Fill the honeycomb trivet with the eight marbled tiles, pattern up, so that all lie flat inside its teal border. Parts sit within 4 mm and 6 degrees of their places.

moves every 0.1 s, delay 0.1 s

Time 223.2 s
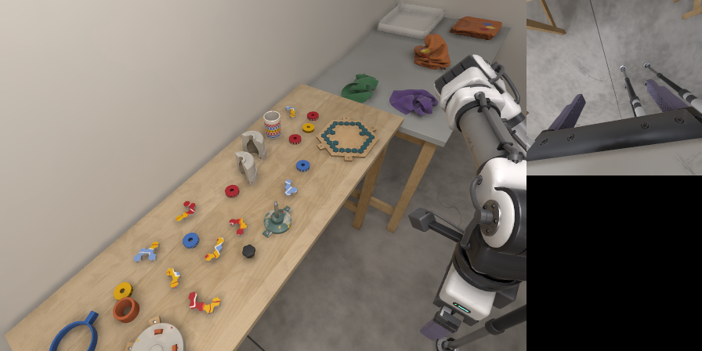C549 R559625289500600501563500578110e589582374

hold
B503501499
B510502498
B521504495
B532506493
B542509491
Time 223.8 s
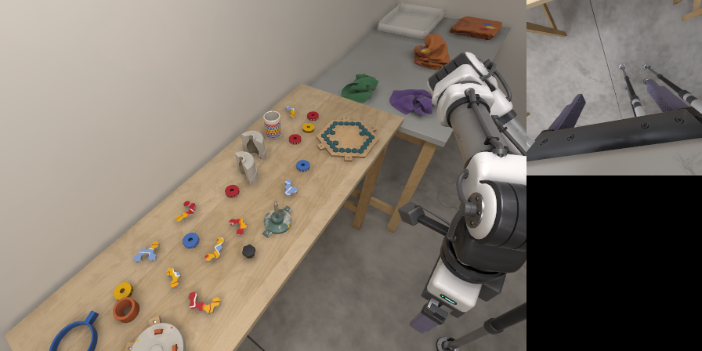C549 R555625293500600501563500577110e586582376

B551510489
B558511487
B562512486
B566513485
B568513485
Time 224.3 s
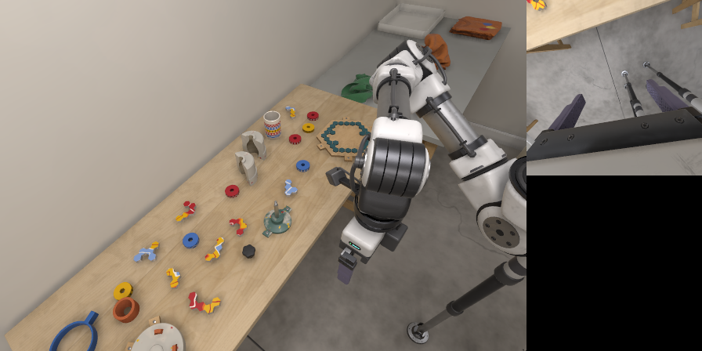C549 R529625313500600501567500574110e567582393

B568513485
B565513485
B562512486
B557511488
B550510489
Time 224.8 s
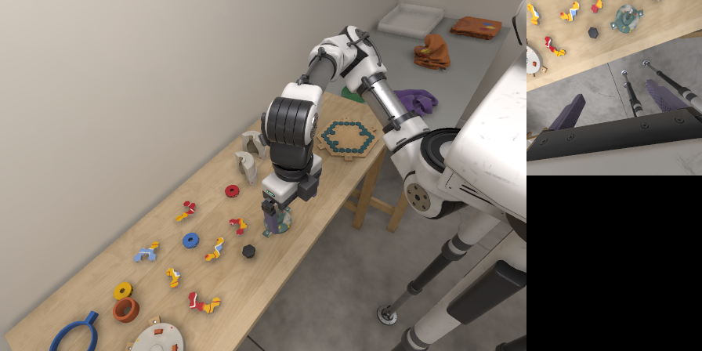C549 R501625338500600501571500571110e542582416

B541509490
B532507492
B522504495
B511502498
hold
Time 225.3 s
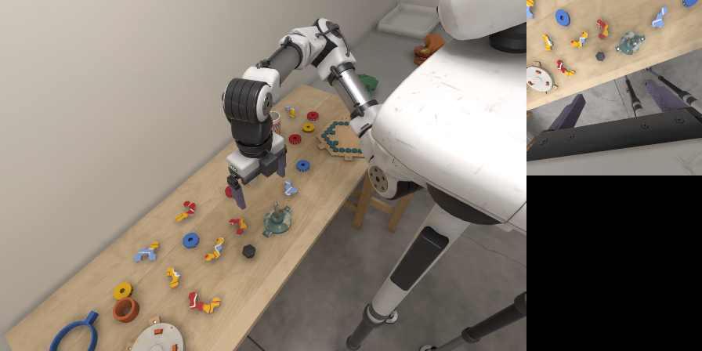C549 R486625352500600500573500569110e528582430

hold
hold
hold
hold
hold
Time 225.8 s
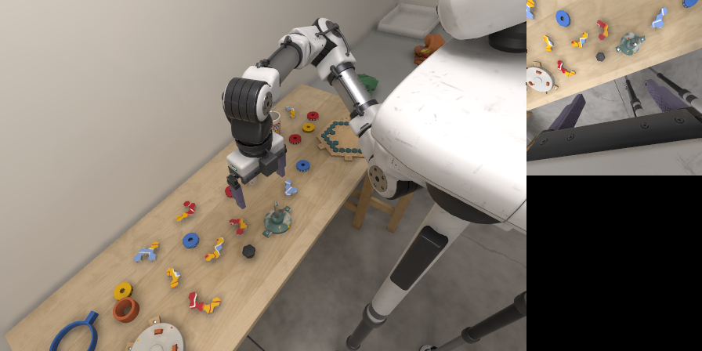C549 R487625351500600501573500569110e528582430

R499500500500500500471
R493500500
R485501500
R471505500500502500500
R457509500500504500500
